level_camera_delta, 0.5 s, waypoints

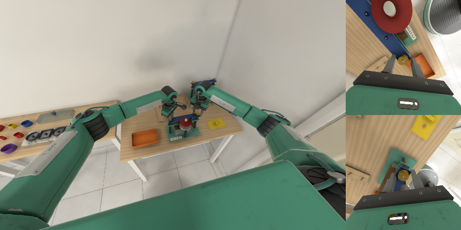R 172 598 544, 0 100 -1, 82 0 -58, 44. L -22 597 493, 0 100 1, -52 1 -85, 44. Base. Camera 1585, 0 75 66, 100 0 0

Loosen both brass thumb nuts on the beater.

R500500500500628499500 L500500500499628501500 B500500500
